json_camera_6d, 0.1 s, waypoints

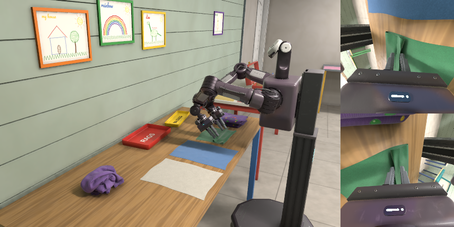R 367 100 1900, 51 83 -20, 63 -53 -57, 16. L 292 141 1773, 64 77 -1, -63 53 56, 16. Base. Camera 1486, 0 -95 -31
{"right": {"position": [0.367, 0.100, 1.900], "rotation": [0.579, -0.164, 0.799, 0.633, -0.528, -0.567], "gripper": 0.016}, "left": {"position": [0.292, 0.141, 1.773], "rotation": [-0.438, 0.355, -0.826, -0.633, 0.530, 0.564], "gripper": 0.016}, "base": [0.000, 0.000, 0.000]}

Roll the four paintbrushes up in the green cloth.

{"right": {"position": [0.366, 0.095, 1.899], "rotation": [0.575, -0.160, 0.803, 0.655, -0.498, -0.568], "gripper": 0.016}, "left": {"position": [0.291, 0.136, 1.772], "rotation": [-0.441, 0.362, -0.821, -0.656, 0.495, 0.570], "gripper": 0.016}, "base": [0.000, 0.000, 0.000]}
